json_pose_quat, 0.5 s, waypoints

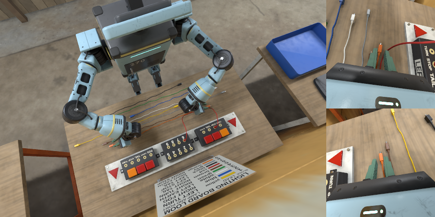R 468 -375 901, -3 -76 -65, -100 4 1, 20. L 479 267 900, 10 75 -65, 99 -12 1, 20. Base. Camera 689 -137 1885, -30 13 -95, 40 91 0
{"right": {"position": [0.468, -0.375, 0.901], "rotation": [0.305, 0.631, -0.652, 0.289], "gripper": 0.020}, "left": {"position": [0.479, 0.267, 0.900], "rotation": [0.274, -0.677, -0.605, -0.317], "gripper": 0.020}, "base": [0.000, 0.000, 0.000]}

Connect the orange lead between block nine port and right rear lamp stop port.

{"right": {"position": [0.467, -0.398, 0.874], "rotation": [0.304, 0.634, -0.649, 0.290]}, "left": {"position": [0.482, 0.291, 0.873], "rotation": [0.275, -0.680, -0.602, -0.317]}}
